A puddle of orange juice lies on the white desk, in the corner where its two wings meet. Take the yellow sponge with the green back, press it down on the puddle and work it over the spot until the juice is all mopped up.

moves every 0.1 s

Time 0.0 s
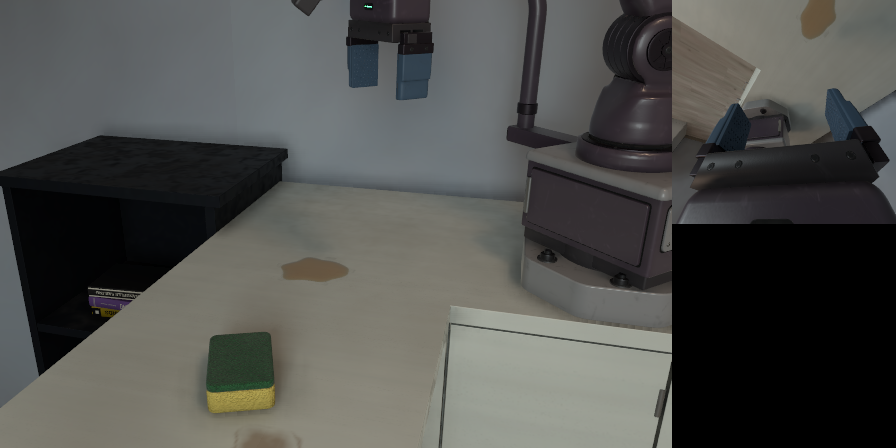C521 R516532440500600500452500587094e581444442

hold
R496505494500497500500
R490512486500491500500
R484519478500486500500
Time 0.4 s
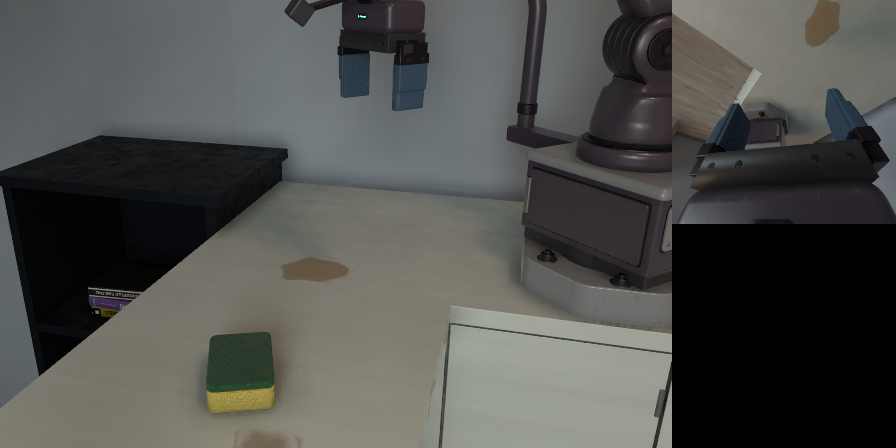C521 R513535436500600500444500583094e578445441

R480523473500483500500
R479525471500482500500
R479525470500481500500
R479525471500481501500
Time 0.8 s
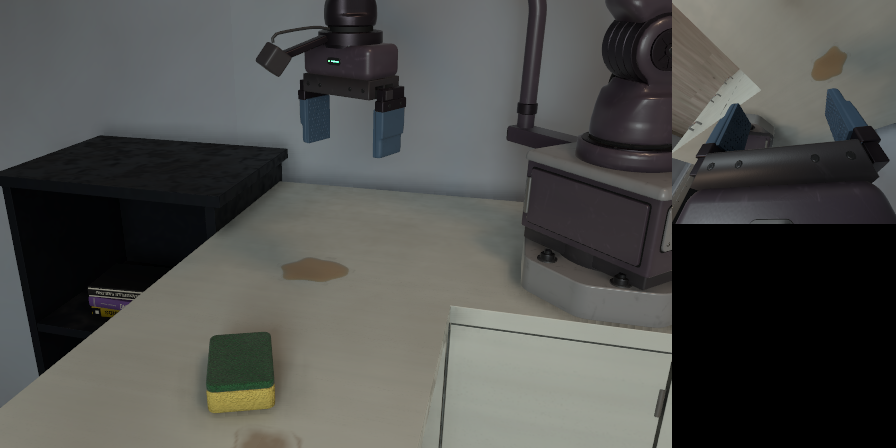C521 R504546423501600500423500564094e563450438

R479526470500482501500
R479526471500482500500
R478525470499481500500
R478525471499481500500
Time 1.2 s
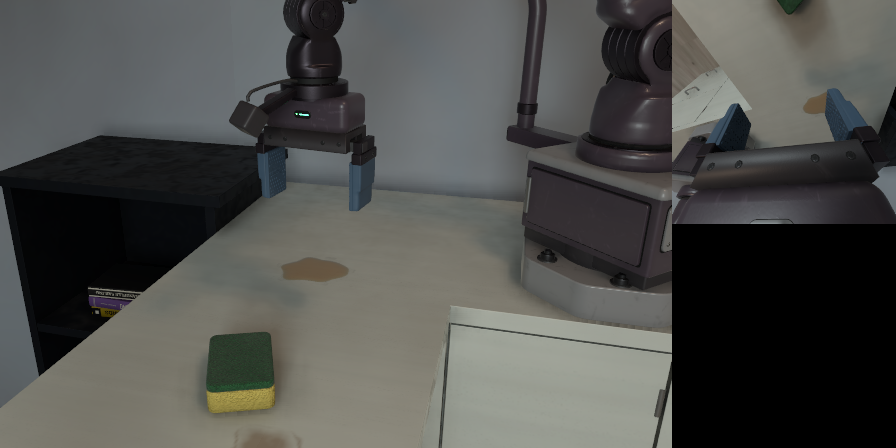C521 R494558410501600500408501540094e549459433

R479525471500482501500
R479525471500482501500
R479525470500481500500
R478525471500481500500
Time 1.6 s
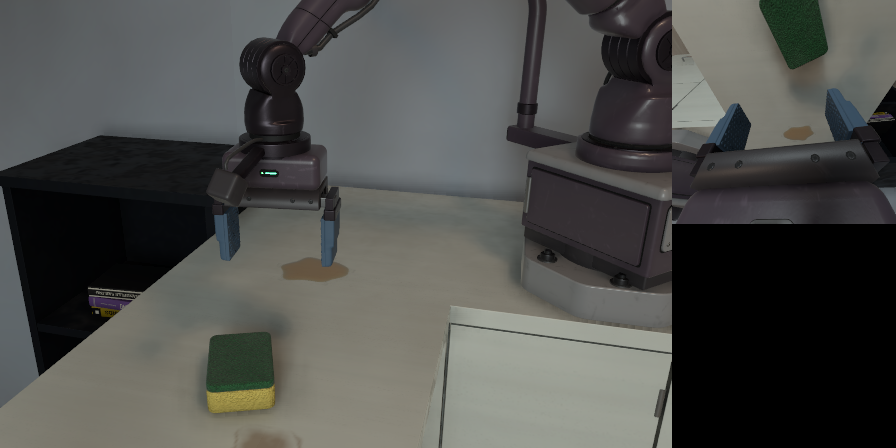C521 R485569397501600500401501512094e538472427

R478525471500482501500
R480523473500484501500
R484519477500486500500
R489512486499490500500
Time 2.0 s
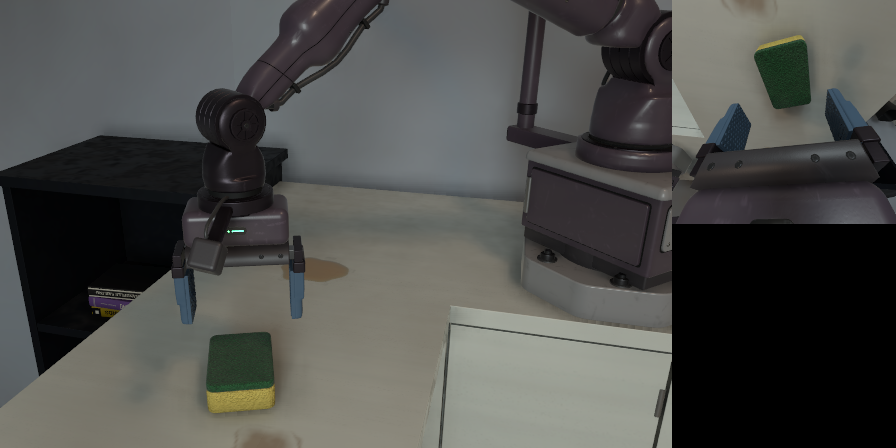C521 R477578386501600500401501489094e530487420

R495505494
hold
hold
R500501501
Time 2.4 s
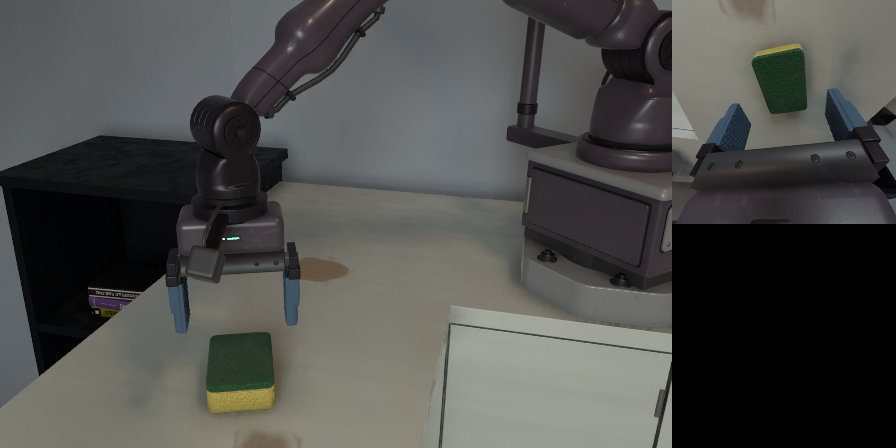C521 R477579385500600500401500487094e529489420

R500508500
R501517499
R501525498
R500529498
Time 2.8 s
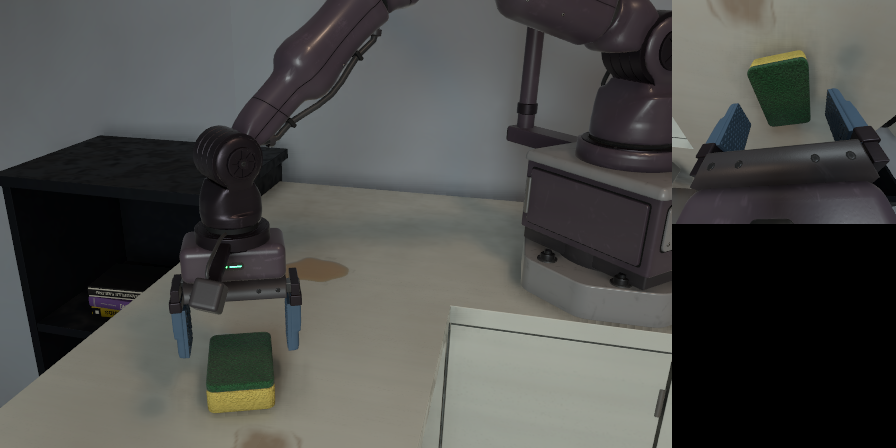C521 R477587385500600500401500487094e528493419

R500526499
R500519500
R500510500
hold
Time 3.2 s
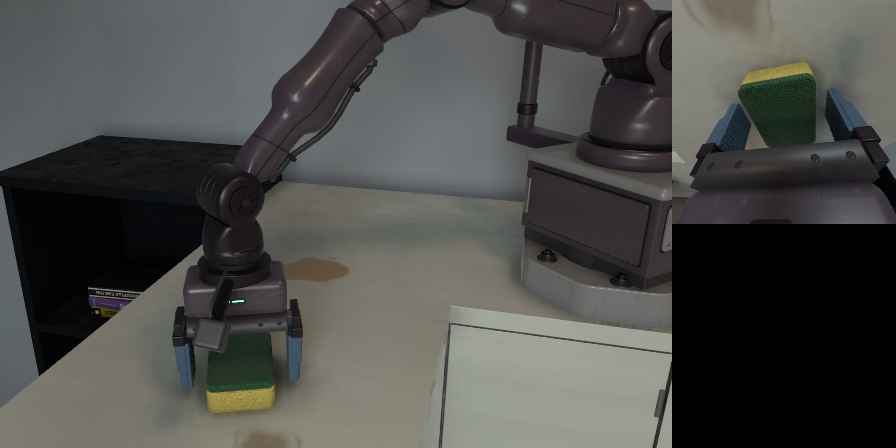C521 R477594385500600500401500487094e526499417

R500500500
R500500500500500500460
R500500500500500500460
R500500500500500500460
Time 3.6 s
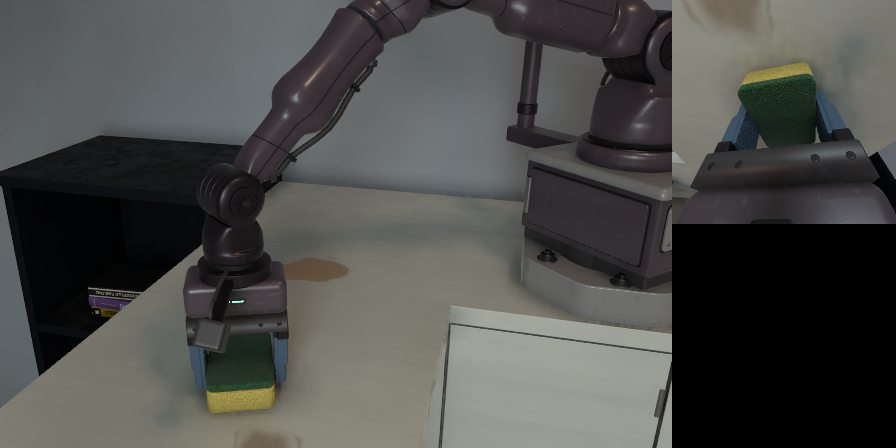C521 R477595385500600500401500487058e526499417

R500500500500500500480
hold
hold
hold
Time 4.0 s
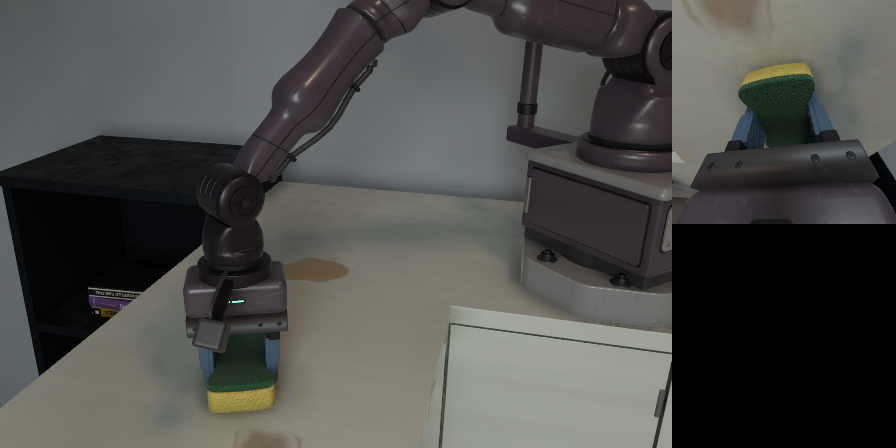C521 R477594385500600500401500487050e526499417

R500500500500500500496
hold
hold
R501488502
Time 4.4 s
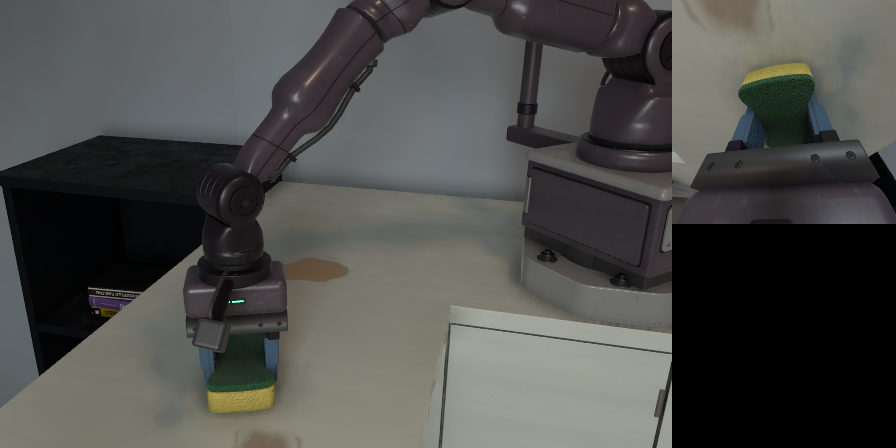C521 R477594385500600500401500487049e526499417

R501476506
R503470516
R507471527
R509482537
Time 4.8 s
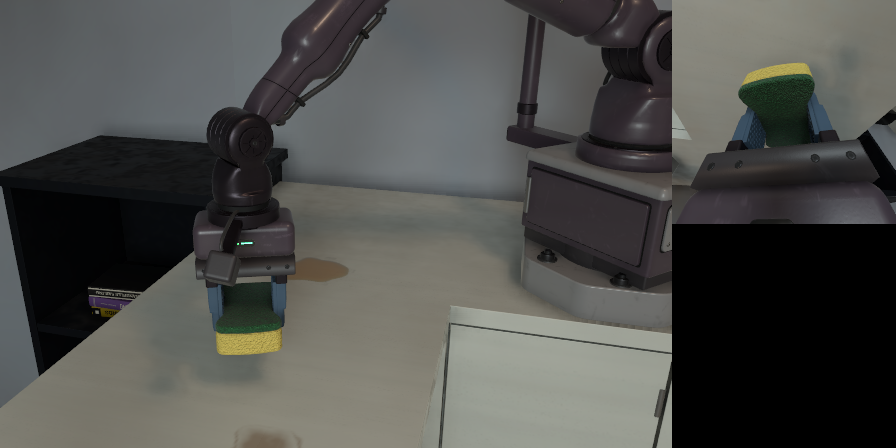C521 R479583392500600499401500487049e529488423

R510495544
R511501547
R511503548
R511503548
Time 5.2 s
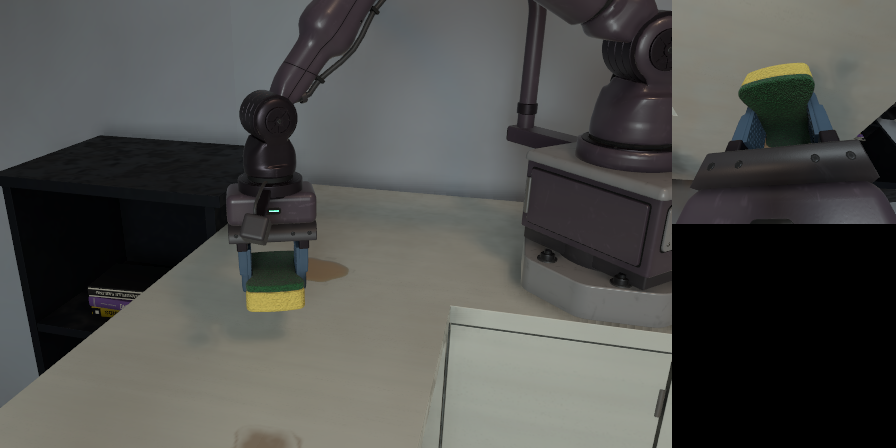C521 R484582414500600499401500487049e531479434

R511503547
R511503547
R511503547
R511503547
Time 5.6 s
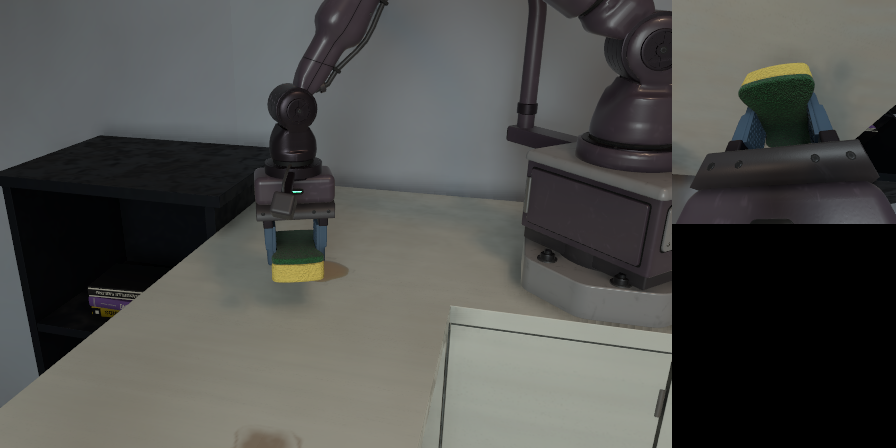C521 R489583435500600499401500487049e533476446

R511503545
R509502537
R506502527
R503501515
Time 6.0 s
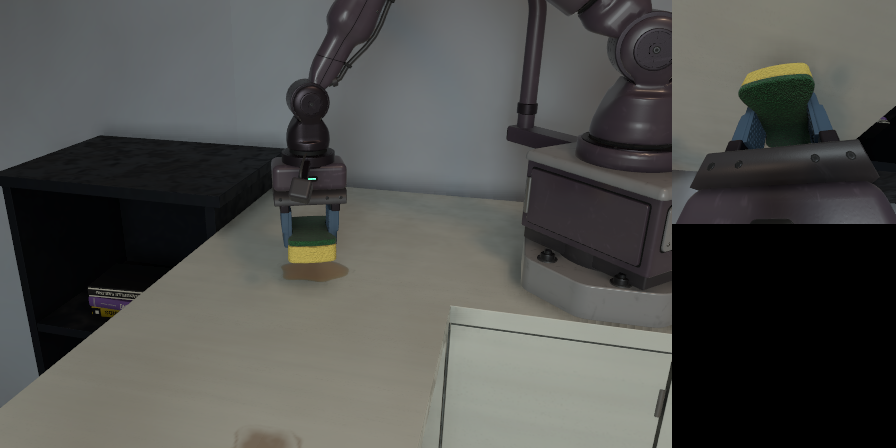C521 R493584450500600500401500487049e535474456

hold
hold
hold
R502511507
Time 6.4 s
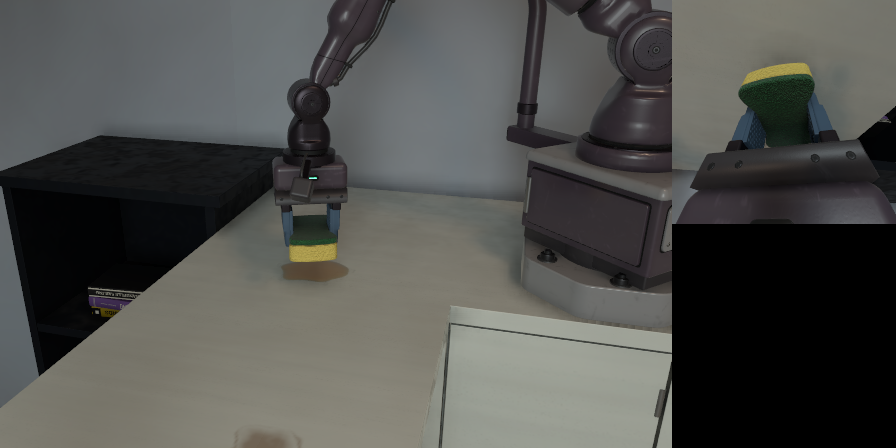C521 R493585450500600500401500487049e535474457

R503522513
R503526511
R500524506
R490515505
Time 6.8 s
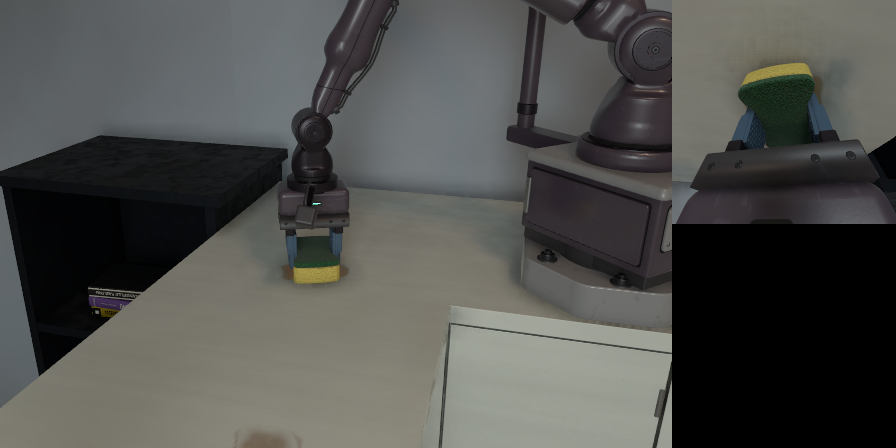C521 R493595454501600500401501487049e531481459

R481505503
R481502493
R490502481
R508502481
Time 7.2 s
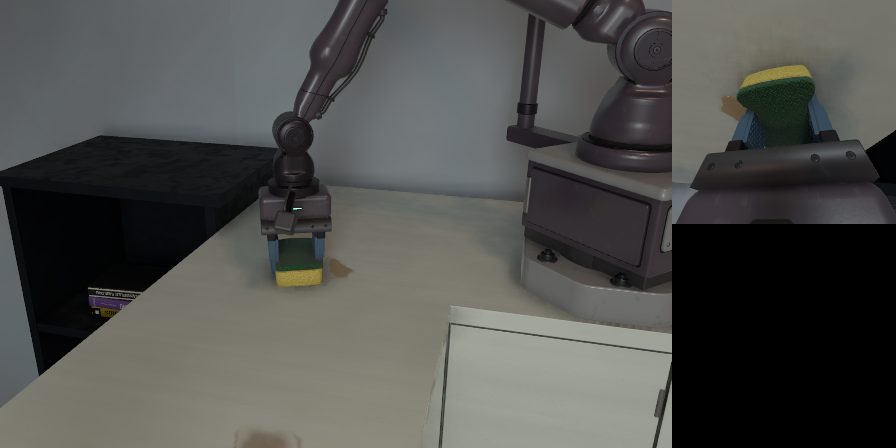C521 R488595451500600500401500487049e529485457

R525502488
R534502499
R533501509
R523501520
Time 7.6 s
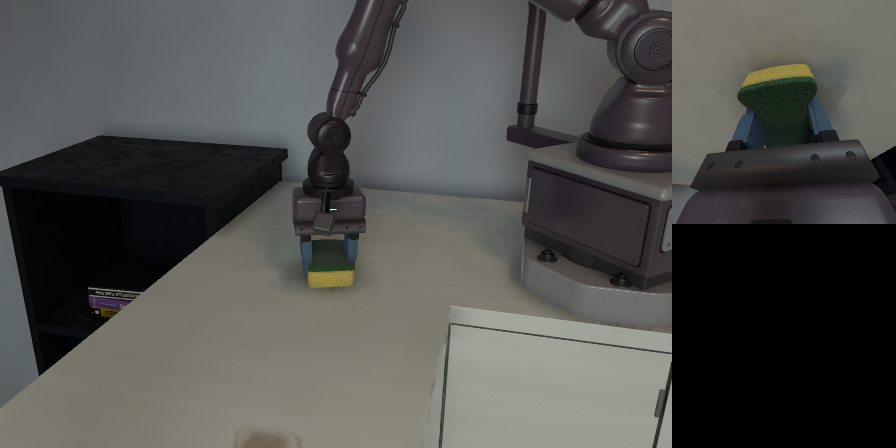C521 R500595452499600500401499487049e532479456

R510502526
R492502523
R477501516
R468501505
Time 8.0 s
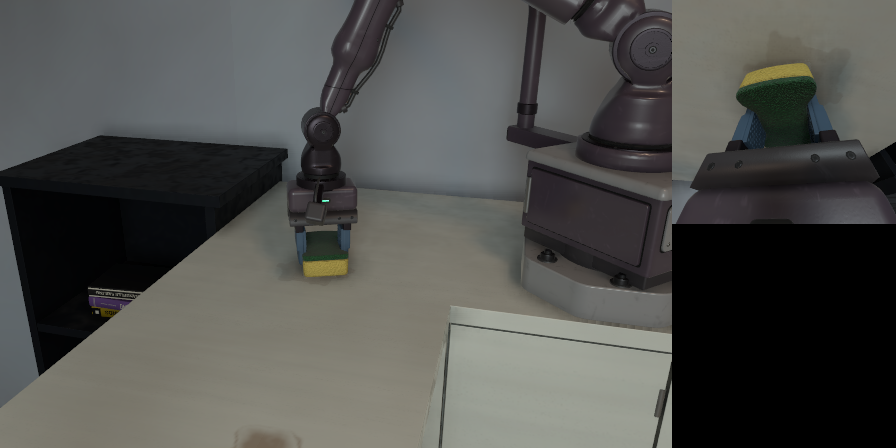C521 R495595460501600500401501487049e533481463

R467501494
R473501482
R484501475
R503501475
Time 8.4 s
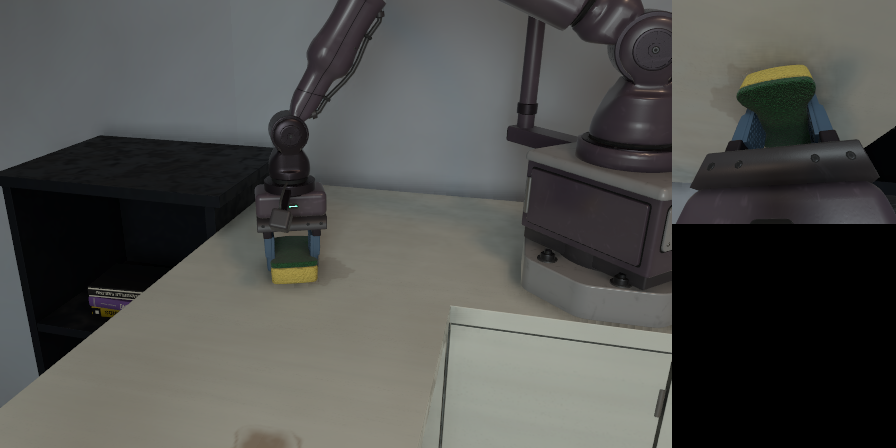C521 R486595454500600500401500487049e529486459

R520502480
R531502490
R535501501
R531501512
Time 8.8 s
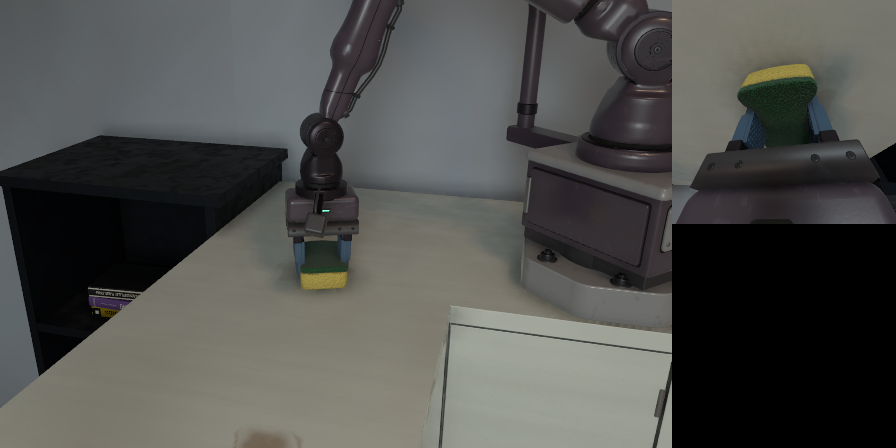C521 R498595450499600500401499487049e531480456

R523502521
R505501525
R487501523
R474501514
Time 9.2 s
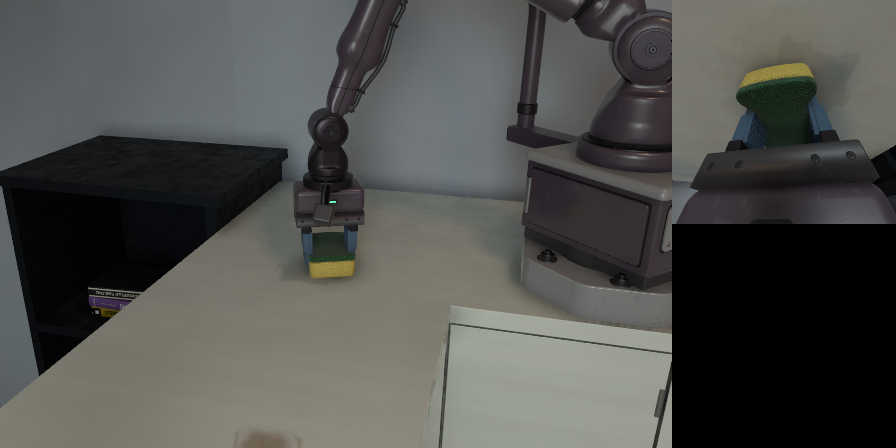C521 R497595459501600499401501487049e533480462

R467501503
R468501491
R473499482
R482491478
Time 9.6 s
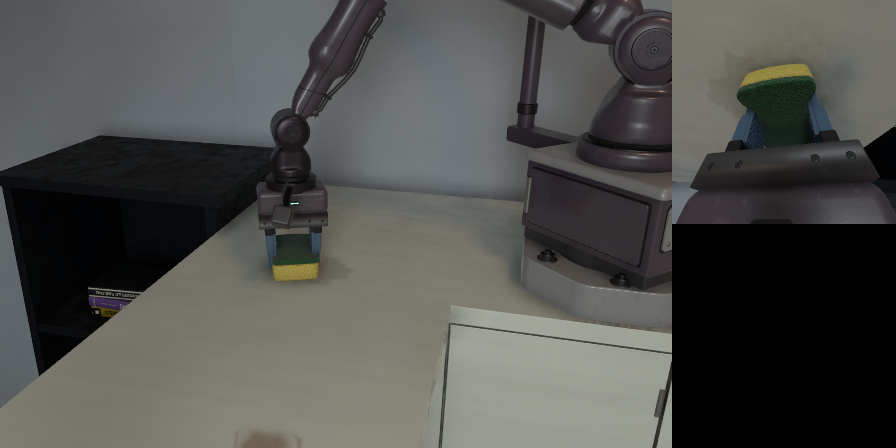C521 R485595455500600500401500487049e530486461

R492481477
R499475474
R502475468
R504480460
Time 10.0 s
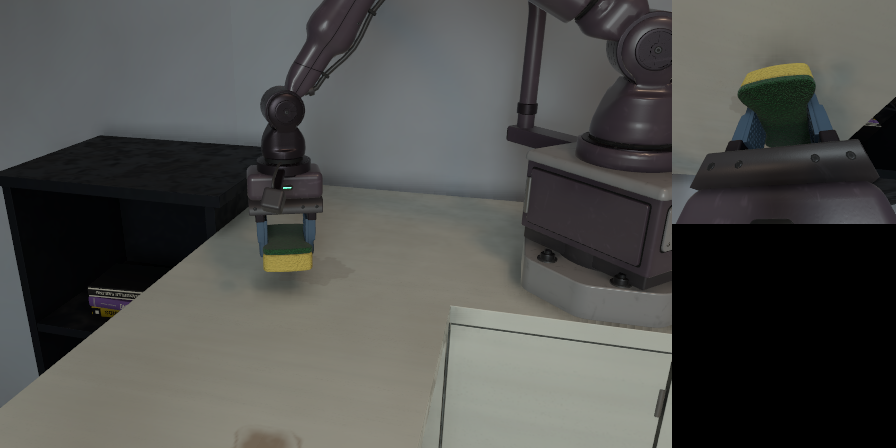C521 R485585442500600500401500487049e531479454

R506486456
R506490460
R505493469
R502496483
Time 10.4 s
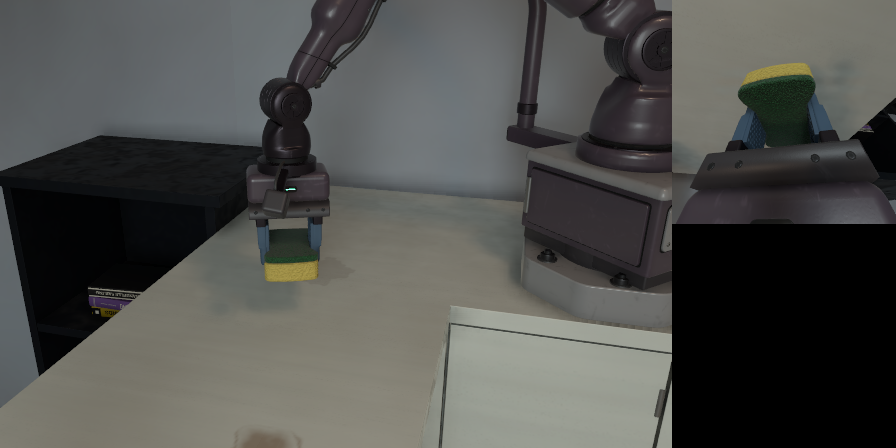C521 R487581427500600500401500487049e533475445

hold
R500500500
hold
R500500498
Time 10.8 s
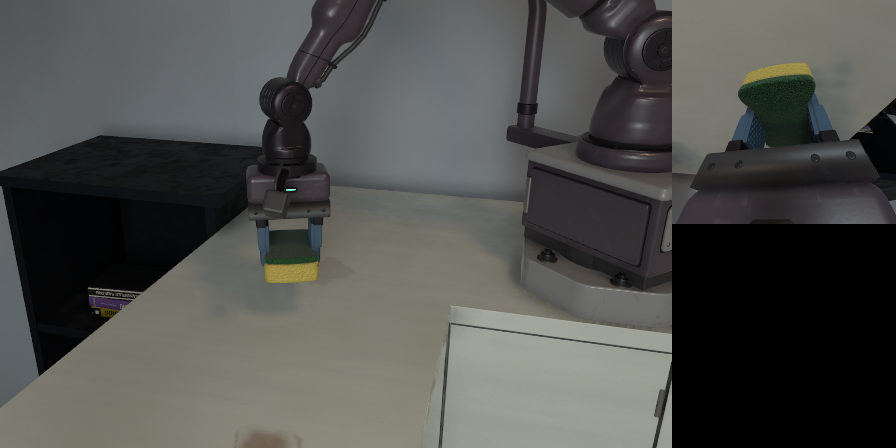C521 R487581426500600500401500487049e533475444

R497500489
R494501478
R492501466
R490501458
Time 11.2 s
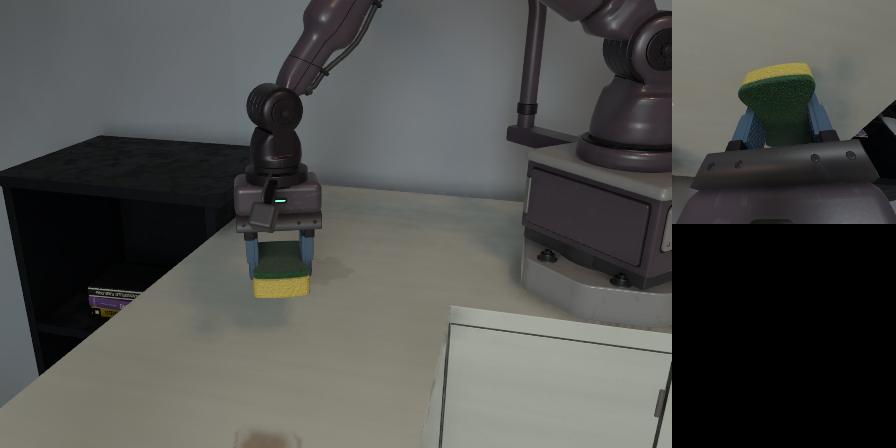C521 R484581415500600500401500487049e532478439

R489501455
R490502455
R490502454
R490505456
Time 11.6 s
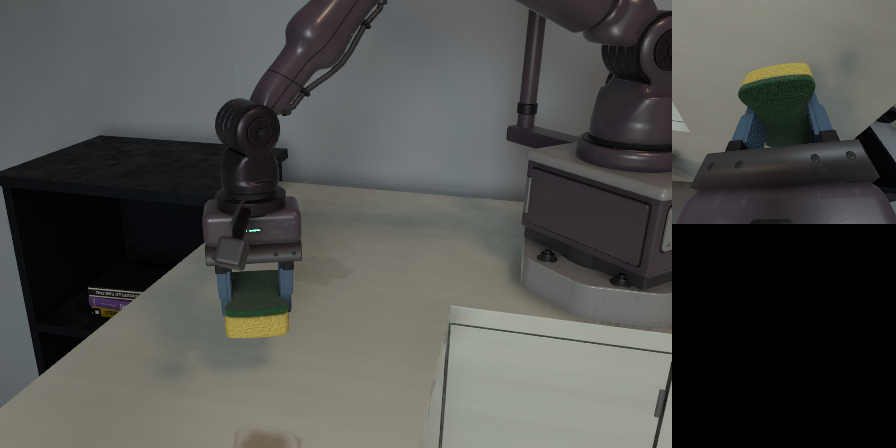C521 R480582397500600500401500487049e529485427

R491516463
R493526472
R496528485
R499524495
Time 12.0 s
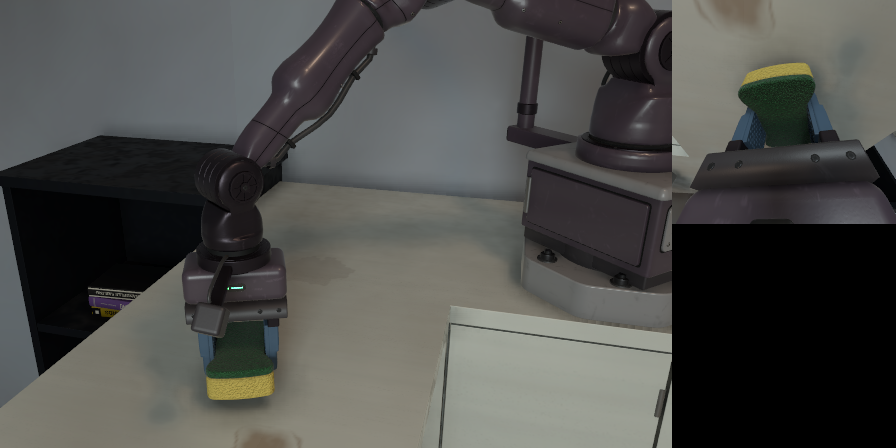C521 R477591385501600500401501487049e526497419

R500514499500500501500
R500505500
hold
hold
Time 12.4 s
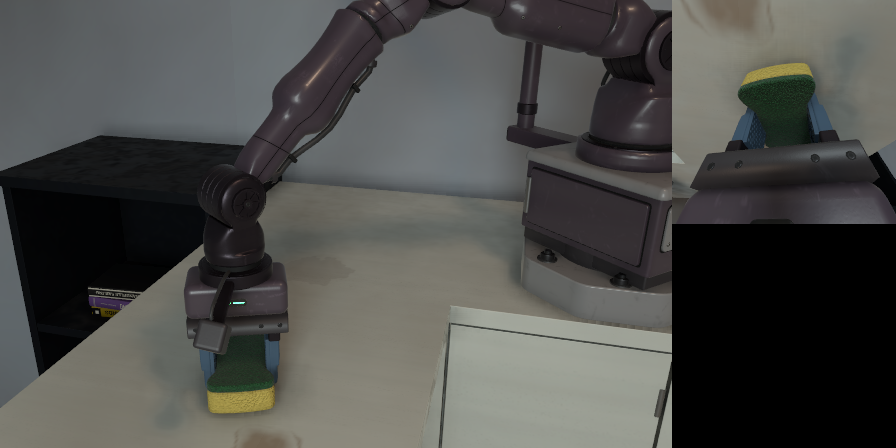C521 R477595385500600500401500487049e526500418

R500500501500500500540
R500500501500500500540
R500500500500500500530
hold
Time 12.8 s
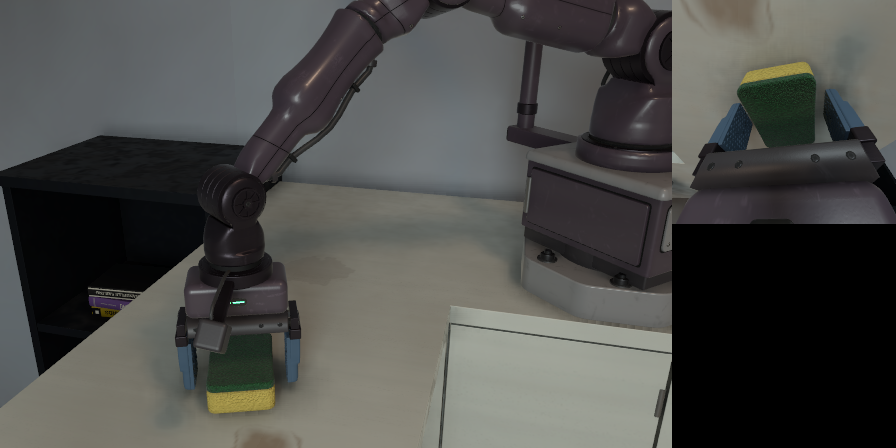C521 R477595385500600500401500487090e526500418

R500500500
hold
R500493500
R500480500
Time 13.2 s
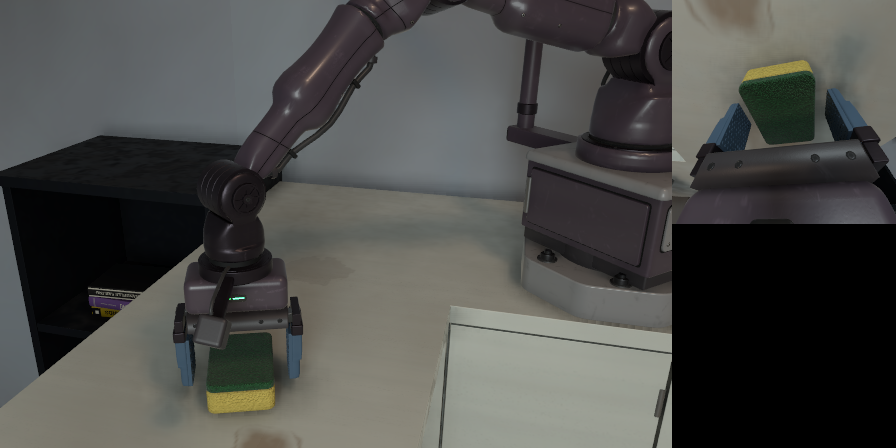C521 R477592385500600500401500487093e526499418

R500467500
R500456500
R500456500
R500464500
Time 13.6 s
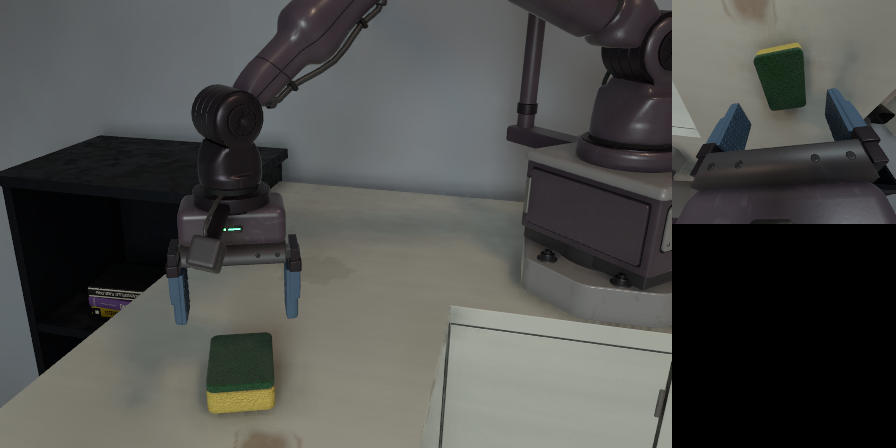C521 R477575385499600500401499487093e530487420

R500477500
R500490500
R500498500
hold
